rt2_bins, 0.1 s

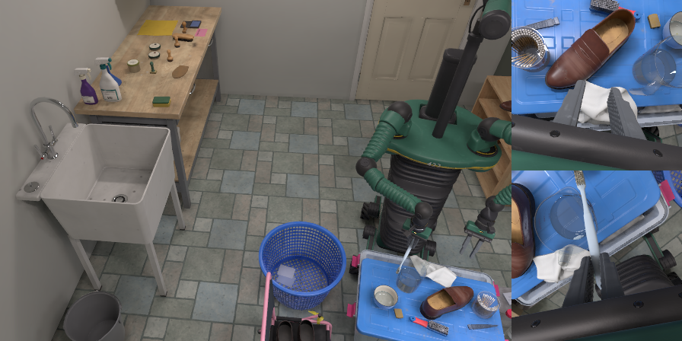R 477 -15 695, -11 7 -99, -32 -95 -3, 11. L 438 226 682, 40 -14 -91, -17 -98 7, 32. Base. Camera 1723 -317 2215, -68 -24 -70, -33 94 -1

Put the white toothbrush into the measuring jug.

0 130 134 134 131 135 116 255 128 128 128 128 128 128 181 128 128 128
